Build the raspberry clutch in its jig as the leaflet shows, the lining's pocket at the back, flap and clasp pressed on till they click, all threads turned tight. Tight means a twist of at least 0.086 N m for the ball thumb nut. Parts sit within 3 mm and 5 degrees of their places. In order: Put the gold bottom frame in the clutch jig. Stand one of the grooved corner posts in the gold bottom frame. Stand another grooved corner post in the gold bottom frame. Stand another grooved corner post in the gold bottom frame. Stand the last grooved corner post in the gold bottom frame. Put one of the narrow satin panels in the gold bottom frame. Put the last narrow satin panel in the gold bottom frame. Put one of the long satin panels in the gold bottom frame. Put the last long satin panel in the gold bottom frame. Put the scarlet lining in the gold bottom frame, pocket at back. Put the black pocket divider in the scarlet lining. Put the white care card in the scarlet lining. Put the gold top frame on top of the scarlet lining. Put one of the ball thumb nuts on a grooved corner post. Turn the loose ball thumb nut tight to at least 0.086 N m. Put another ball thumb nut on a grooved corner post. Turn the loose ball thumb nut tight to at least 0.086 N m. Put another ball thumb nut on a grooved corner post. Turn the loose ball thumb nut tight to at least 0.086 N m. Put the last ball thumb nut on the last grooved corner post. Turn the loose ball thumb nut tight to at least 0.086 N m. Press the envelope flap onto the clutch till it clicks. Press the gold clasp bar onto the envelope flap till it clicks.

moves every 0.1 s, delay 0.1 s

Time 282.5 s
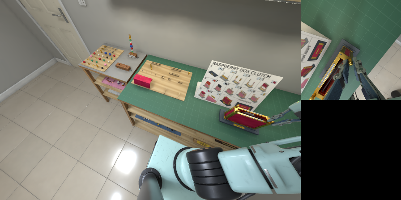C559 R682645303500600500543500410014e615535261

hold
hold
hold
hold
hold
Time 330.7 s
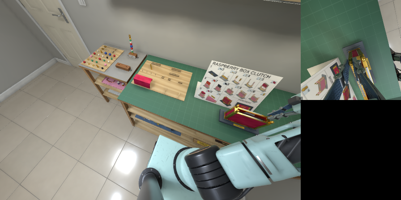C559 R686645312500600500441500419013e615539274

R499500500499558500500
R499500500499558500500
R499500500500557500500
R500500501500558500500
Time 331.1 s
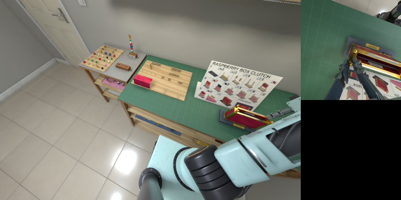C559 R686645312500600500400500504013e612539281

R500500501500558500500
R500500501500558500500
R499500501500559501500
R499500500500558501500
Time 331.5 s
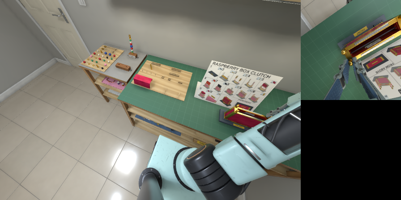C559 R686645312500600500431500572013e610539285

R499500500500558501500
R499500500500558500500
R499500501500558500500
R499500501500558500500
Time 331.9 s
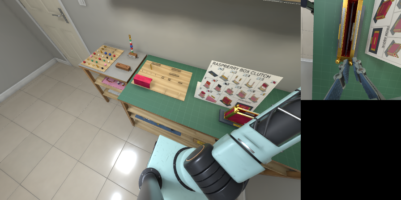C559 R686645312500600500511500599013e607541291

R499500500500558501500
R499500500500559501500
R499500501500558501500
R499500501499557500500
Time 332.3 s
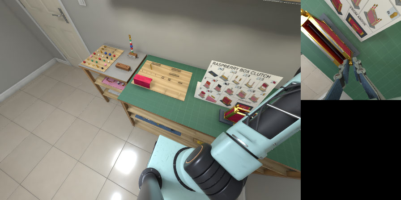C559 R686645312500600500584500555013e605543296

R499500501499558501500
R499500501500558501500
R499501501500557500500
R499501500500557500500
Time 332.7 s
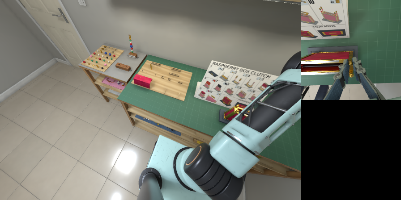C559 R686645312500600500596500472013e603546301

R500501501500559501500
R500501501499558501500e497513513
R500501501500554501500
R500501501500534500500
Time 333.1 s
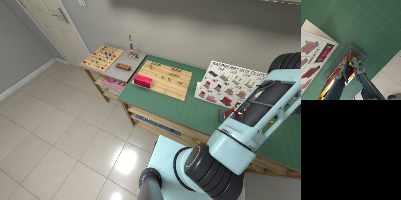C559 R686646312500600500540500408013e602550306

R500501500500512500500
hold
hold
R500501500500500500510
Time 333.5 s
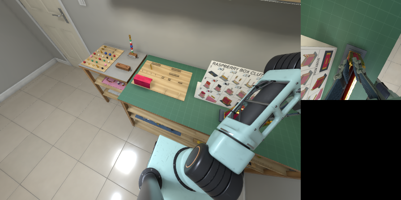C559 R686646312500600500521500402013e601551308

R500501501500500500509
R500500501
hold
R500499499500496500500
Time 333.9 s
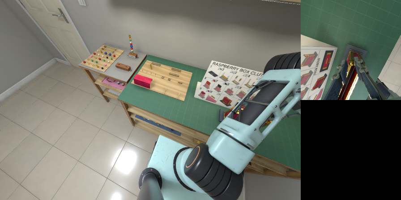C559 R686646313500600500521500402023e601551308

R500499499500476500500
R500499499500454500500
R500500499500444500500
R500500500500441500500
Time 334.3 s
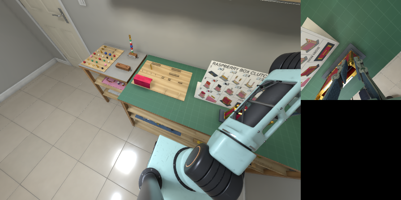C559 R686646312500600500563500422022e602550306

R501499500500443500500
R500500500500441500500e503494491
R500500500500443500500
R499500500500443500500
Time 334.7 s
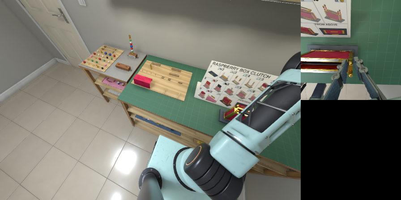C559 R686645312500600499600500509022e604546300

R500500499501442500500
R500500500501442500500
R500500500500443500500
R500499500500441500500
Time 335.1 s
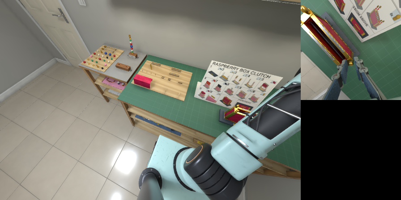C559 R686645312500600500557500582022e606542295

R500500500500441500500
R500500500500441500500
R500500500500442500500
R500500500501443500500
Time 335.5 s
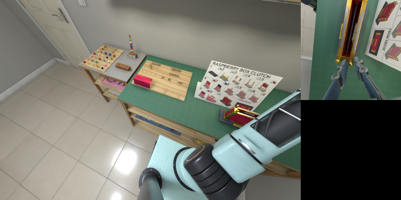C559 R686645312500600499473501596022e608540289

R500500500501442500500
R500500499500442500500
R500500500500442500500
R500500500500441500500
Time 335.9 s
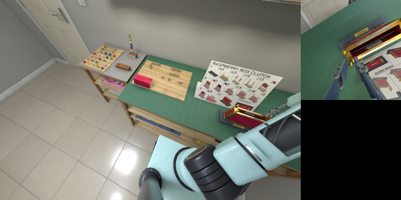C559 R686645312500600500409500541022e611539283

R500499499500443500500
R500500500500443500500
R501500500500442500500
R500500500500443500500
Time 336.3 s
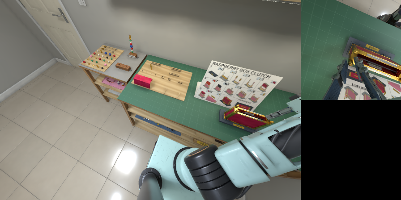C559 R686645312500600500406500467022e613539278

R500500500500442500500
R499500500500441500500
R500500500500442500500
R500500500500442500500
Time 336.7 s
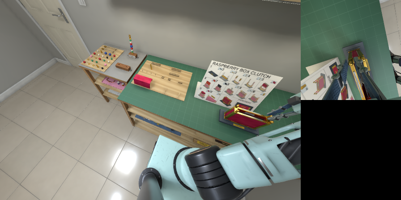C559 R686645312500600500476500403022e616540271

R500501500500442501500
R500501500500446501478
R500500500500466500500
hold
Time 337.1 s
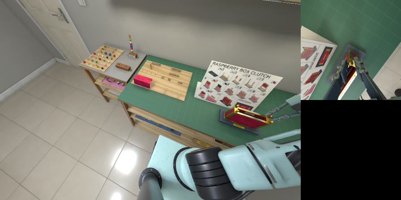C559 R686645312500600499543500410019e618541267

R500500500
R500500500501500500500
hold
hold
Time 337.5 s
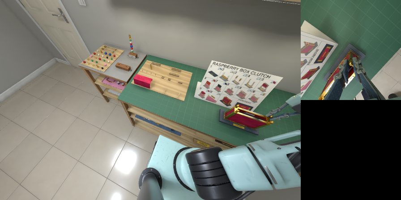C559 R686645312500600500548500412013e619541267

hold
R500500500500525500500
R500500500500549500500
R500500500500557500500
R500500500500557500500
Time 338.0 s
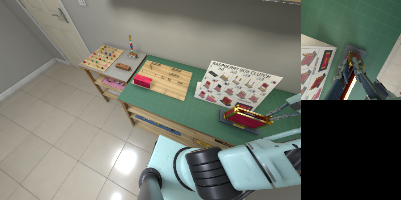C559 R686645312500600500513500401013e618540269

R500500500500559500500
R500500500500559500500e492498517
R500500500500558500500
R500500500499557500500
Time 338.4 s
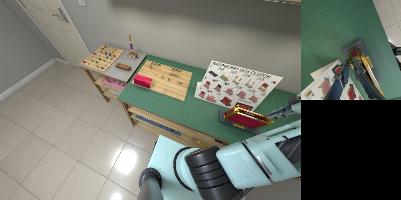C559 R686645312500600500432500426013e615539275

R500500500499557500500
R500500500499558500500
R500500500500559500500
R500500500500559500500
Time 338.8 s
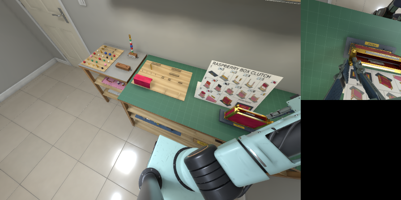C559 R686645312500600500401500515013e611539282

R500500500500557500500
R499500500500559500500
R499500500500558501500
R500500501500557501500
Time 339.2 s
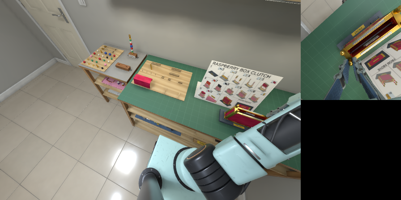C559 R686645312500600500440500580013e609539286

R500500501500558501500
R500500501500559500500
R499500500499557500500
R499500500499559500500
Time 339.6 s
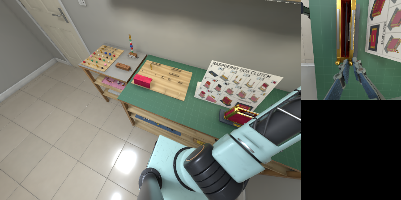C559 R686645312500600500521500598013e607541292

R499500500500557500500
R499500500500558500500
R500500500499558501500
R500500501500558501500
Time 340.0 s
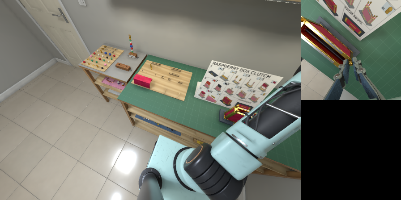C559 R686645312500600500589500546013e605543297

R500500501500558500500
R499500500500558500500e495510515
R500500500499558501500
R500500501499558501500
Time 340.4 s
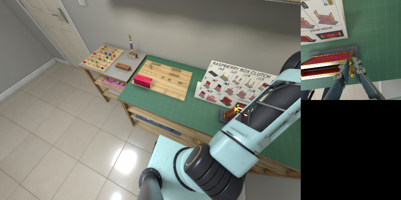C559 R686645312500600500592500461013e603547303

R500500501500559500500
R500500500500555500500
R500500500500534500500
R500500500500512500500
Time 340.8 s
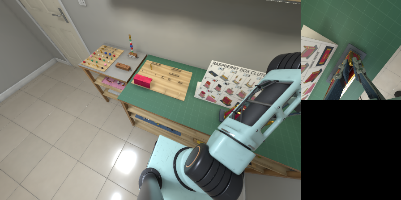C559 R686645312500600500531500405013e601551307

hold
hold
hold
R500500500500499500510
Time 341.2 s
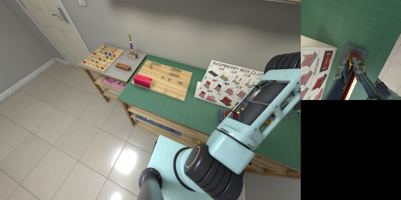C559 R686645312500600500521500402013e601551308

R500500501500499500509
hold
hold
R500500499500496500500
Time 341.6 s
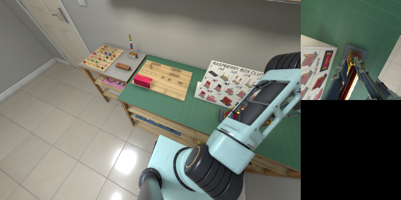C559 R686645312500600500521500402023e601551307

R500500499500476500500
R500500499500455500500
R500500500500445500500
R500500500500442500500
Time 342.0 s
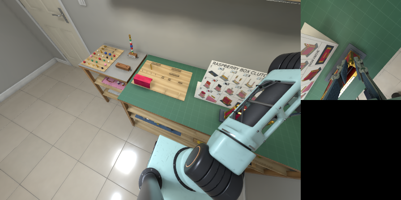C559 R686645312500600500562500421023e602549305

R501500500500441500500
R500500500500443500500
R500500500501442500500
R499500500501443500500e503493491
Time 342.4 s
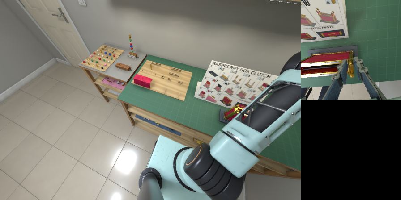C559 R686645312500600499599500487023e604546301

R500500500500443500500
R500500500500443499500
R500500499500443500500
R500499499500442500500
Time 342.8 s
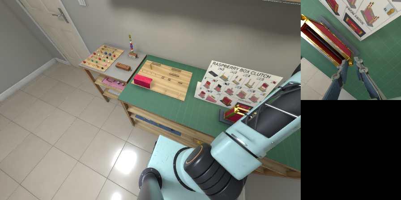C559 R686646312500600500567500574023e606543295

R501499501501442500500
R500500500500442500500
R500500500500443500500
R499500500500442500500
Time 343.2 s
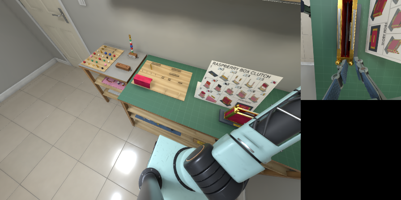C559 R686646312500600500498500600023e608541291

R500500500500442500500
R500500500500442500500
R500500500500443500500
R500500499500442500500
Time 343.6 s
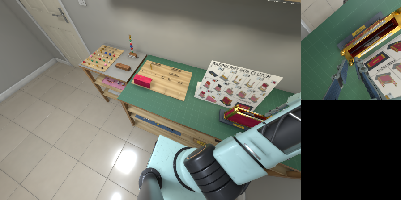C559 R686646312500600500422500563023e610539285

R500500499500443500500
R500500500500442500500
R500500500500443501500
R500500500500443501500
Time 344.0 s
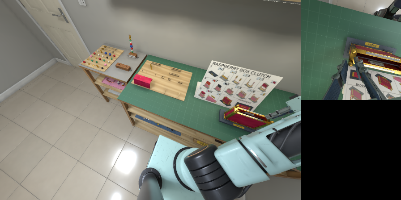C559 R686646312500600500402500480023e613539279

R500500500500443500500
R500500500501444500500
R500500500500443500500
R500500499500441500500
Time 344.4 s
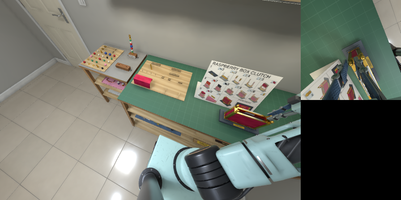C559 R686646312500600500450500413023e616540273

R500500500500442500500
R500500500500446500478
R500501500500466500500
hold
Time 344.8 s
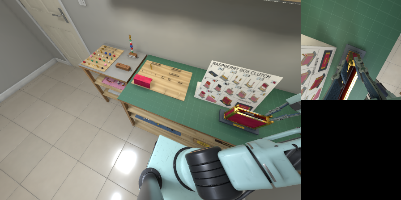C559 R686645312500600500532499405022e618541268

R500500500500499500500
hold
hold
hold
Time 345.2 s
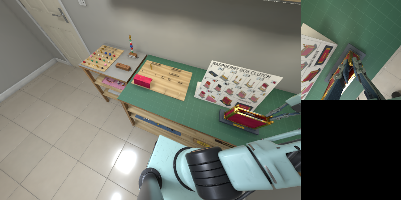C559 R686646312500600500543500410013e618541267

hold
R500500500500525500500
R500500500500549500500
R500500500500559500500
R500500500500559500500
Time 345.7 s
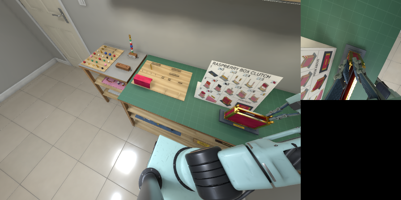C559 R686646312500600500508500400013e617540269

R500500500500558500500
R500500500500558500500
R500500500500560500500e492498517
R500500500500559500500
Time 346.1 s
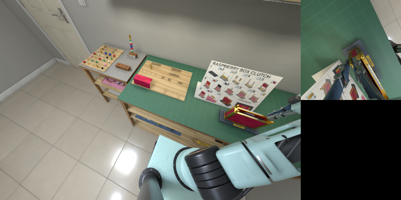C559 R686646312500600500420500439013e614539277

R500500500499559500500
R500500500499558500500
R500500500499558500500
R500500500499558500500
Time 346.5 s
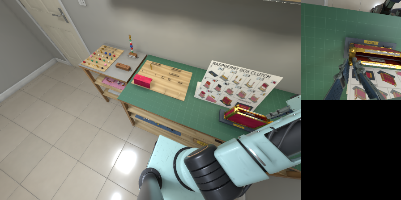C559 R686646312500600500401500513013e612539281

R500500500500558500500
R500500500500559500500
R500500500500559500500
R500500500500560500500
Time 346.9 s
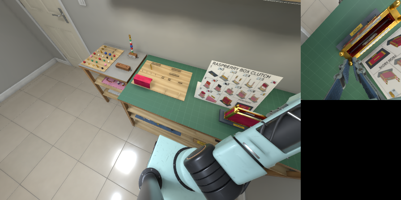C559 R686646312500600500446500584013e609540287

R500500501500558500500
R500500501500559501500
R500500501500558501500
R499500500500558500500
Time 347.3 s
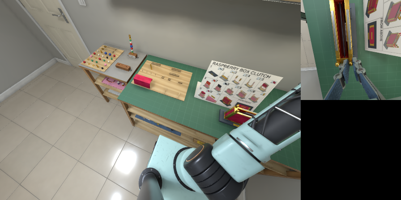C559 R686646312500600500533500594013e607542293

R499500500499558500500
R500500500499560500500
R500500501499559500500
R500500500500557500500
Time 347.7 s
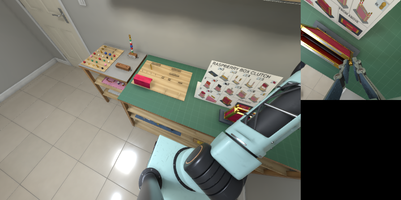C559 R686646312500600500597500524013e604545299

R500500500500545501500
R500500500500533501500e497507508
R500500500500527500500
R500500500500525500500
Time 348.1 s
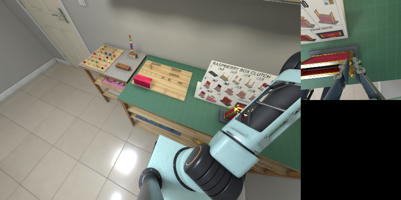C559 R686646312500600500595500468013e603547302

R500500500500525500500
R500500500500526500500
R500500501500525500500
R500500501500525501500
